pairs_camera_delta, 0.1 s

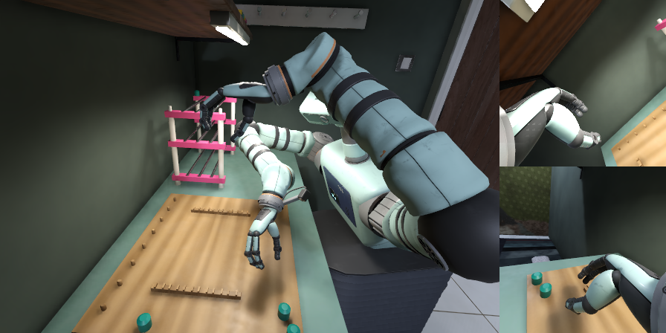R 43 212 532, 21 97 -8, -80 13 -59, 39, tips 12 13 105, 17 65 106, 3 65 106. L -54 -69 439, -46 79 40, 89 44 14, 40, tips 13 -11 105, 17 -64 105, 4 -65 106. Base. Camera 512, 4 -90 -42

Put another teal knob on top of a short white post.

R: position x=+0 y=+0 z=+0 grip=-1 thumb thumb_x=+0 thumb_y=+0 thumb_z=+0 index index_x=+0 index_y=+1 index_z=+0 | L: position x=+0 y=+0 z=+1 grip=+1 thumb thumb_x=+0 thumb_y=+1 thumb_z=+0 index index_x=+0 index_y=-1 index_z=+1 middle middle_x=+0 middle_y=+0 middle_z=+0 | base forward=-5 left=+46 turn_left=+2.6
